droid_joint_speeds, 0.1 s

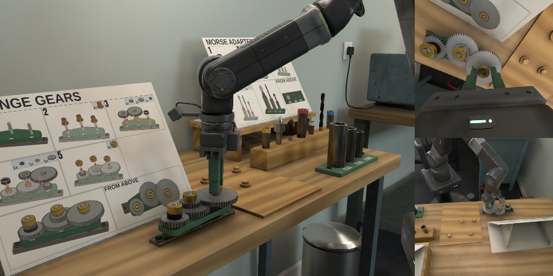R joints -19 39 81 0 61 -165, 574 106 65, 0 0 -100, 7 -100 0, 33. Torso joints 391. Camera 374 917 365, 25 -94 -23, -97 -26 0

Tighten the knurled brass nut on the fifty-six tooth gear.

[0.00, 0.00, 0.00, 0.00, 0.00, 0.00, 0.70, 0.000]
